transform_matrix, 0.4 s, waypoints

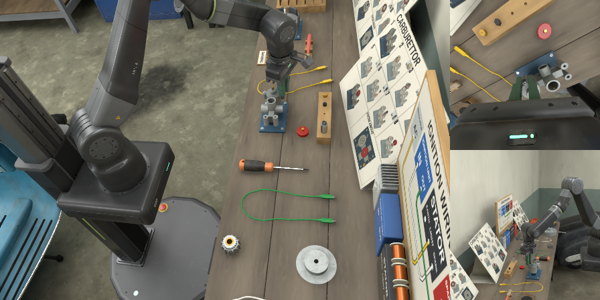R 514 315 917, 0 0 -100, -40 -92 0, 12. Base. Camera 635 -521 1732, -25 57 -78, 97 19 -18
matrix: 0.917 -0.398 -0.001 0.514 -0.398 -0.917 -0.002 0.315 0.000 0.002 -1.000 0.917; gripper: 0.012
base: 0.000 0.000 0.000

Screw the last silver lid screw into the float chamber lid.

matrix: 0.856 0.517 -0.006 0.514 0.517 -0.856 -0.001 0.320 -0.005 -0.002 -1.000 0.918
